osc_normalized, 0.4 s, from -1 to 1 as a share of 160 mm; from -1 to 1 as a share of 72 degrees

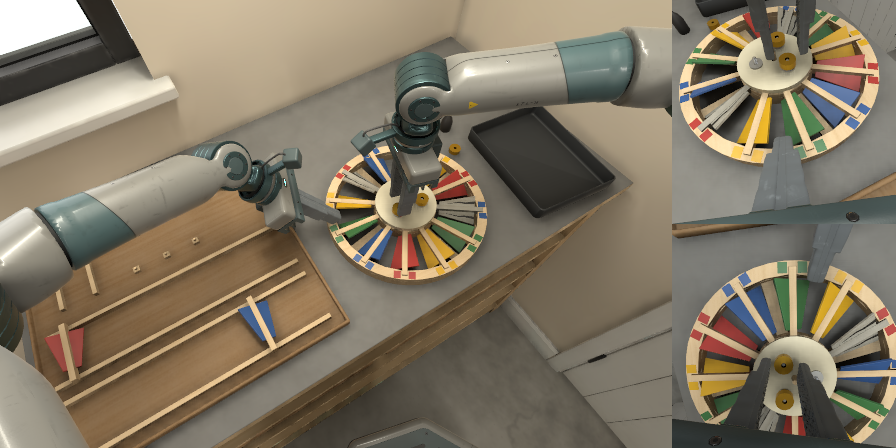R 611 -86 942, 0 0 -100, 100 -3 0, 33. L 639 40 904, -4 -62 -79, -100 6 0, 0. Base. Camera 248 128 1549, 50 -12 -86, -28 -96 -3

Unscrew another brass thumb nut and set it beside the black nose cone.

[-0.003, 0.001, -0.088, 0.003, -0.001, 0.000, 0.48, 0.000, 0.000, 0.000, 0.000, 0.000, 0.000, 1.00, 0.000, 0.000, 0.000]
